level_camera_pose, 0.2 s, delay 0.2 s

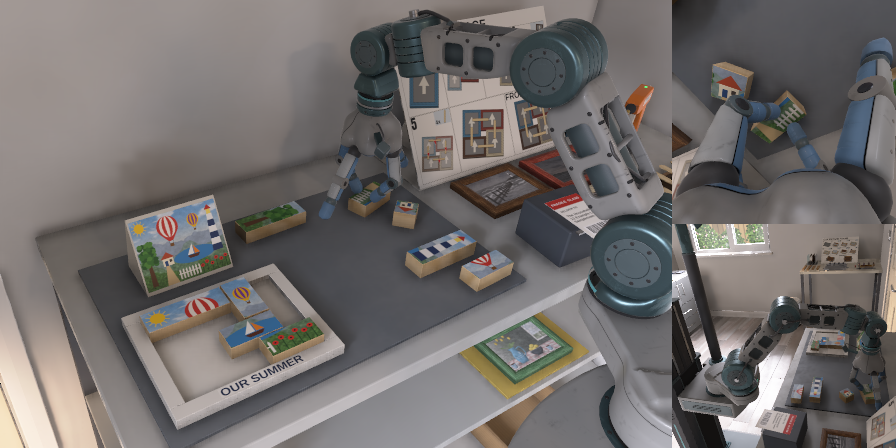R 86 611 960, 0 100 0, -78 0 62, 20, tips 0 -20 156, 116 0 145, 0 19 156, -117 0 144. Camera 655, 3 58 81, 100 -5 0
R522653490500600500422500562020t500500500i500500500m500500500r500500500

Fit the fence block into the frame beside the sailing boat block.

R522651490500600500421500562005t500509495i489500508m500484492r511500508
